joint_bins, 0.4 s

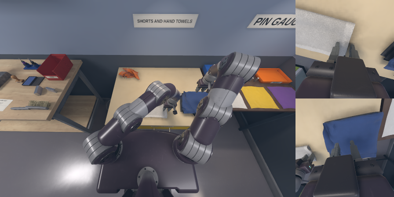R joints 28 52 -17 103 0 35 -29, 482 -416 974, 10 -5 -99, 1 -100 5, 34. L joints -50 67 3 73 -8 43 56, 383 -163 832, 1 14 -99, 0 -99 -14, 34. Torso joints 744. Base. Head 0 58. Camera 12 -3 1606, 53 0 -85, 0 -100 0

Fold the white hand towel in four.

128 128 128 128 128 128 128 92 128 133 129 124 128 126 128 92 128 128 128 128 128 128
